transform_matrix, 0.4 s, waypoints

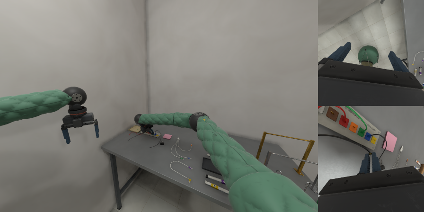R 998 -372 69, 5 -59 -81, -19 -80 57, 8. L 733 100 295, 0 0 -100, 0 -100 0, 110. Camera 150 -40 591, 87 -41 -27, -43 -90 0
right matrix: 0.980 -0.195 0.050 0.998 -0.129 -0.800 -0.586 -0.372 0.154 0.567 -0.809 0.069; gripper: 0.008
left matrix: 1.000 0.000 -0.002 0.733 0.000 -1.000 0.001 0.100 -0.002 -0.001 -1.000 0.295; gripper: 0.110

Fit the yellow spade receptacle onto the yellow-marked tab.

right matrix: 0.698 -0.667 0.261 0.997 -0.473 -0.702 -0.532 -0.395 0.538 0.248 -0.805 0.073; gripper: 0.000
left matrix: 1.000 0.000 -0.001 0.733 0.000 -1.000 0.001 0.100 -0.001 -0.001 -1.000 0.294
